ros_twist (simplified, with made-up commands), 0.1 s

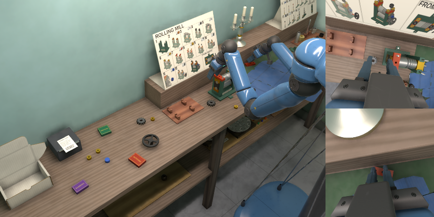R 692 -363 45, 57 0 -82, 0 -100 0, 20. L 609 89 178, 36 -2 -93, -1 -100 2, 42. Base. Camera -320 1221 1224, 57 -48 -67, -64 -77 1

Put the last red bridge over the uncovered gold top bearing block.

right_twist: {linear: {x: 0.010, y: -0.001, z: -0.045}, angular: {x: 0.00, y: 0.00, z: 0.00}}
right_gripper: {position: 0.000}
left_twist: {linear: {x: 0.000, y: 0.000, z: 0.000}, angular: {x: 0.00, y: 0.00, z: 0.00}}
left_gripper: {position: 0.042}
cmd_vel: {linear: {x: 0.000, y: 0.000}, angular: {z: 0.00}}
